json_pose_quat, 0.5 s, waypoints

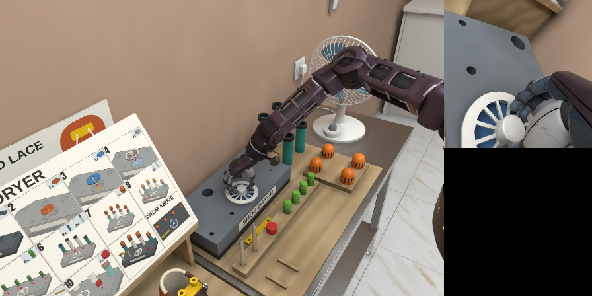R 563 -230 101, -2 2 -100, 91 40 -1, 40, tips 13 13 105, 20 65 105, 5 66 105, -8 34 56, -18 34 50. Base. Camera 322 514 794, 30 -77 -57, -95 -31 -8
{"arm": {"position": [0.563, -0.230, 0.101], "rotation": [0.014, -0.546, -0.838, 0.000], "gripper": 0.040, "thumb": [0.013, 0.013, 0.105], "index": [0.020, 0.065, 0.105], "middle": [0.005, 0.066, 0.105], "ring": [-0.008, 0.034, 0.056], "little": [-0.018, 0.034, 0.050]}, "base": [0.000, 0.000, 0.000]}

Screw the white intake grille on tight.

{"arm": {"position": [0.563, -0.232, 0.101], "rotation": [0.013, -0.319, -0.948, -0.002], "index": [0.021, 0.066, 0.105], "ring": [-0.009, 0.033, 0.056], "little": [-0.018, 0.033, 0.049]}}
